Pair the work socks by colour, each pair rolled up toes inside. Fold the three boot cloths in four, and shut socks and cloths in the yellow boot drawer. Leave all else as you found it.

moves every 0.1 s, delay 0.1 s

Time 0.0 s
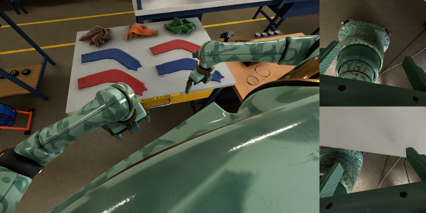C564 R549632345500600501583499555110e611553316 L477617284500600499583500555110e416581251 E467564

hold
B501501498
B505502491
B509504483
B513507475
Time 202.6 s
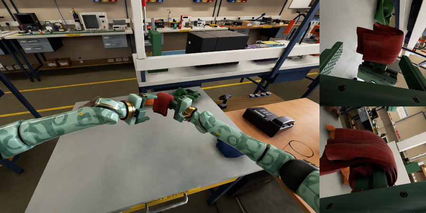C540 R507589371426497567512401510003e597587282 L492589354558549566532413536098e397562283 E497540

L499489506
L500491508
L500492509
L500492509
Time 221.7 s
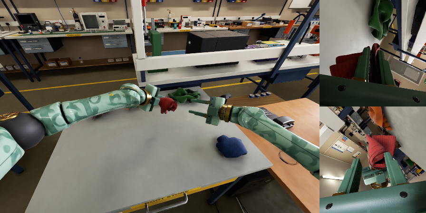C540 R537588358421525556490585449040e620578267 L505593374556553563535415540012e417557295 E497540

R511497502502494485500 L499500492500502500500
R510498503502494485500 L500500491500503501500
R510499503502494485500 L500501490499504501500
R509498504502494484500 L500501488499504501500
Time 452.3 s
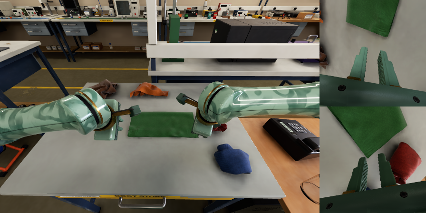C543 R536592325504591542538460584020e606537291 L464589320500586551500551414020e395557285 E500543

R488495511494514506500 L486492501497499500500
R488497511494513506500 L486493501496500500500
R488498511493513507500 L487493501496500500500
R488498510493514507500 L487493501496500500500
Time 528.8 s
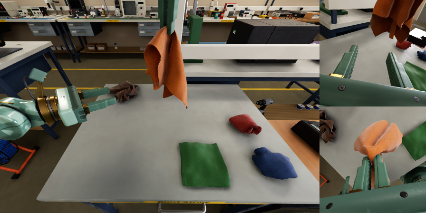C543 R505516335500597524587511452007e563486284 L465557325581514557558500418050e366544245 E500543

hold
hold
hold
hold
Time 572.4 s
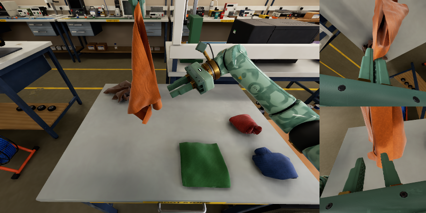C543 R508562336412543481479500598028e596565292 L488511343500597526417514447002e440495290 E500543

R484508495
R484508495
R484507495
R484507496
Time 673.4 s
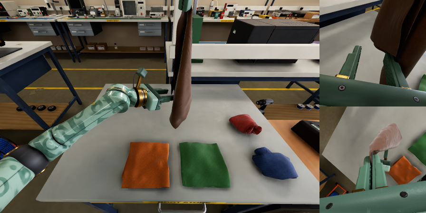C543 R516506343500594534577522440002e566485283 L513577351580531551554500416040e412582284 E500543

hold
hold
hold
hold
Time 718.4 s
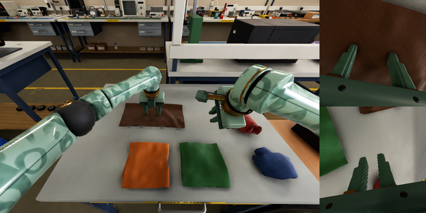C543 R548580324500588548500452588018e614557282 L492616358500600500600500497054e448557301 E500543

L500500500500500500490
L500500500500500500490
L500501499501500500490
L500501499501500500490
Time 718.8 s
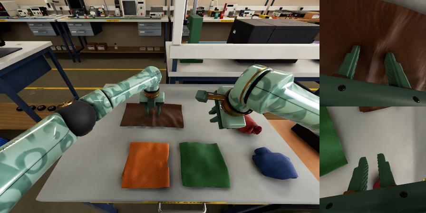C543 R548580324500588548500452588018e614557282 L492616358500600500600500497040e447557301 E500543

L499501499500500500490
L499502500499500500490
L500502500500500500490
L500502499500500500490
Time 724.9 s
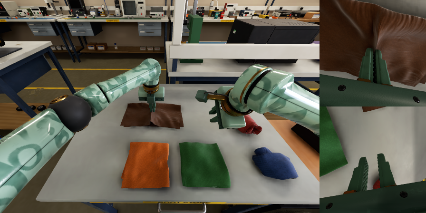C543 R548580324500588548500452588018e614557282 L492607358501600500600500497002e445553302 E500543

L499487499
L500491500
hold
hold
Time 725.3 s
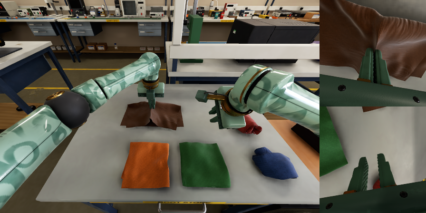C543 R548580324500588548500452588018e614557282 L492603358500600500600500497002e445551302 E500543

L500499499
hold
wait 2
L500504499
L500509499500500501500
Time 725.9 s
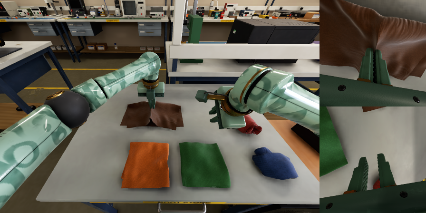C543 R548580324500588548500452588018e614557282 L492603358500600500600500497002e445552302 E500543

L500514500
L500517500
L500518500
L499518500
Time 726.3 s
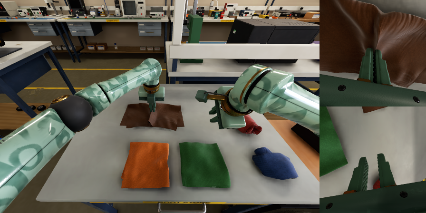C543 R548580324500588548500452588018e614557282 L492610358499600500600501497002e447555302 E500543

L500514500
L500509499
L500505499
hold
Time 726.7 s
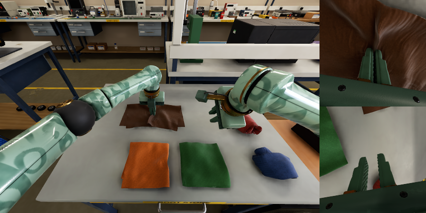C543 R548580324500588548500452588018e614557282 L492615358500600500600500497002e447557301 E500543

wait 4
L500500500
hold
L500500499
L500500499
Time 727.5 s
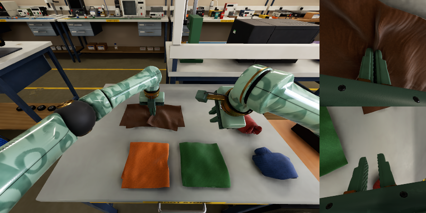C543 R548580324500588548500452588018e614557282 L492615358500600500600500497002e448557301 E500543

hold
L500501500
hold
L500500499
hold
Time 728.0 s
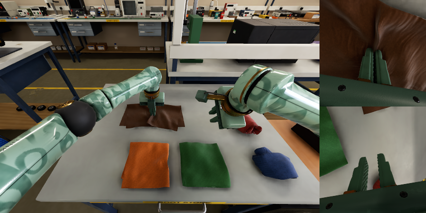C543 R548580324500588548500452588018e614557282 L492616358500600500600500497002e448558301 E500543

hold
L500500500499500500540
L500500500499500500540
L500500499500500500540
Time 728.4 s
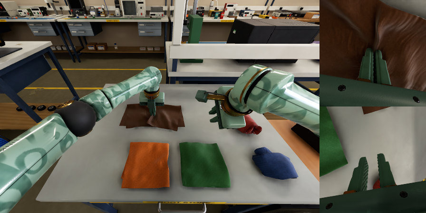C543 R548580324500588548500452588018e614557282 L492616358500600499600500497002e448557301 E500543

L499500499501500500540
L500500500500500500540
L500500500500500500540
L500500499500500500540
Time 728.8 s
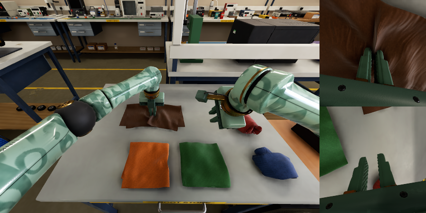C543 R548580324500588548500452588018e614557282 L492616358500600500600500497022e448558301 E500543

L500500499500500500528
hold
hold
hold
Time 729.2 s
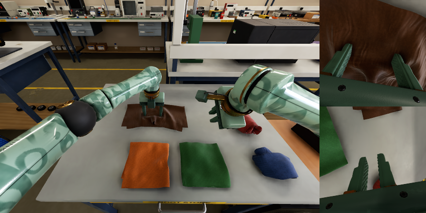C543 R548580324500588548500452588018e614557282 L492616358500600500600500497070e448558301 E500543

hold
L500497500
L500494500
L503492499501501500500
L505492498
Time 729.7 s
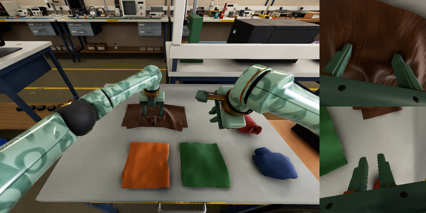C543 R548580324500588548500452588018e614557282 L493614358500600500600500497070e448557301 E500543

L506495499
L506498499
hold
hold
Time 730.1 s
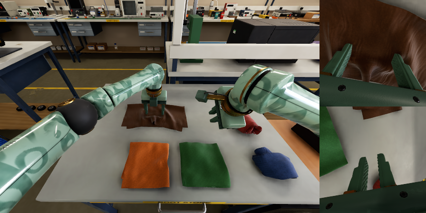C543 R548580324500588548500452588018e614557282 L495613358500600500600500496070e449556301 E500543

hold
L500501499500500500494
L501504500
L501506500
L500506500500499500500
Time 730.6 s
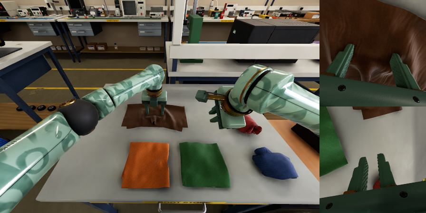C543 R548580324500588548500452588018e614557282 L495614358500600500600500496064e450556301 E500543

L500505500
L500504500
hold
L500501499
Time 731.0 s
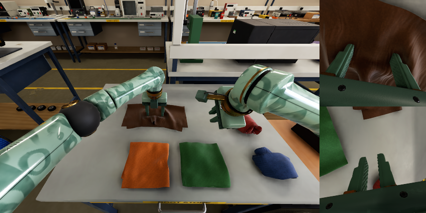C543 R548580324500588548500452588018e614557282 L495616358500600500600500497064e451557301 E500543

hold
hold
hold
hold
L500502499
hold
L500503499
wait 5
L500502499500500500490
L500502499500500500490
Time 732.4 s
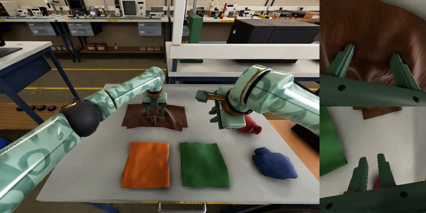C543 R548580324500588548500452588018e614557282 L495616358500600500600500497064e451557301 E500543

L500503500500500500490
L500503500500500500490
L499502500500500500490
L499503499499500500490
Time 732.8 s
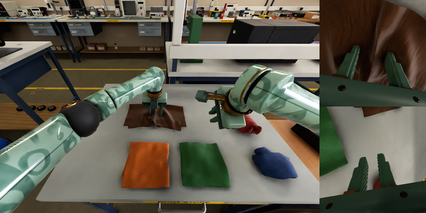C543 R548580324500588548500452588018e614557282 L495616358500600500600500497037e451557301 E500543

L499503499500500500490
L500502499500500500490
L500502500500500500490
L500503500500500500490
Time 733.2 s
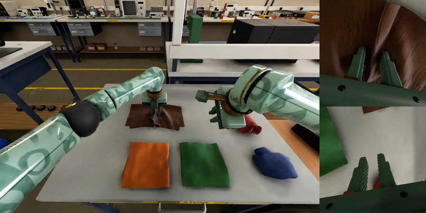C543 R548580324500588548500452588018e614557282 L495616358500600500600500497018e451557301 E500543

L499503499500500500491
L499503499500500501492
L499502500500500501495
hold
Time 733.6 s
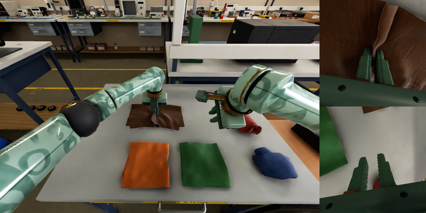C543 R548580324500588548500452588018e614557282 L495616358500600500600500497003e451557301 E500543

L499503500
hold
hold
L499503500500500500490
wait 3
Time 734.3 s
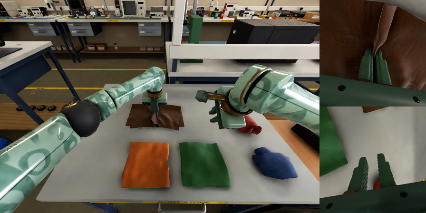C543 R548580324500588548500452588018e614557282 L495616358500600500600500497003e451557301 E500543

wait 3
L499499500
L499496500
L499491500
L499486499
L500485499
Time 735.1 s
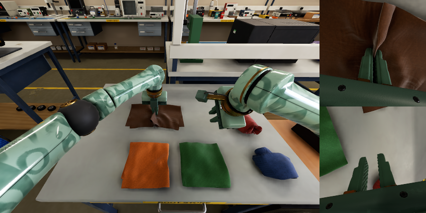C543 R548580324500588548500452588018e614557282 L495612358500600501600500497003e450556301 E500543

L500486499
L500485499499500500500
L499485500
L499486500
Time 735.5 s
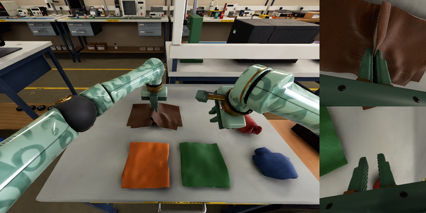C543 R548580324500588548500452588018e614557282 L495606358500600500600500497003e449553302 E500543

L500486499
L500489499
L500492499
hold
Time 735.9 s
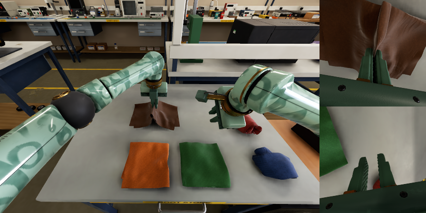C543 R548580324500588548500452588018e614557282 L495602358500600500600500497003e449551302 E500543

L499498500500501500500
hold
hold
hold
L501495499
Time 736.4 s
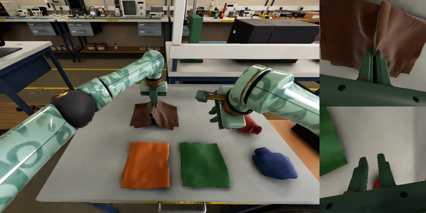C543 R548580324500588548500452588018e614557282 L495601358500600500600500497003e449551302 E500543

L501490499
L501484498
L500481498
L500480497
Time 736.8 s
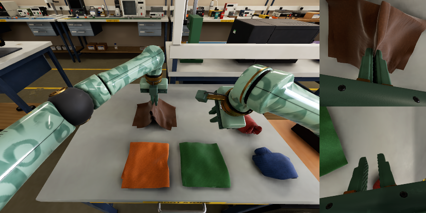C543 R548580324500588548500452588018e614557282 L495595358500600500600500497003e448548303 E500543

L500479497
L500479497500499500500
L500479497
L500479497
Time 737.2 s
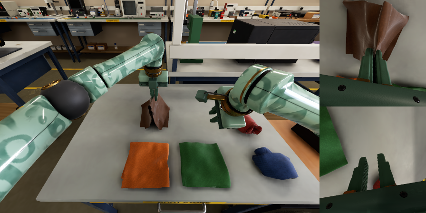C543 R548580324500588548500452588018e614557282 L495588357500600500600500497003e448544303 E500543

L500480497501500500500
L499480497
L499479497501500500500
L499479497502500500500
